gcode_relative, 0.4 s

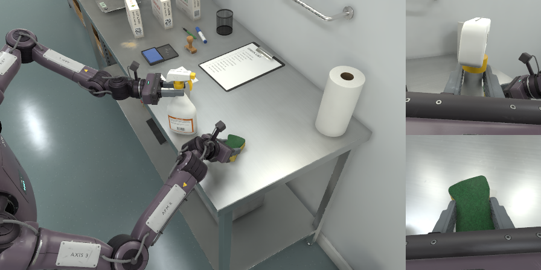R 759 -68 24, 76 24 -61, 30 -95 0, 50. L 668 107 196, 84 -54 1, -54 -84 0, 29. Camera 322 -734 957, 30 60 -74, 88 -48 -3

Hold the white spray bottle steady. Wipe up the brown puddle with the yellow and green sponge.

T1 G91 G1 X-4.3 Y26.8 Z0.4 A0.0 B0.0 C0.0 S47.4
T2 G91 G1 X0.0 Y0.4 Z-0.1 A0.0 B0.0 C0.0 S0.4
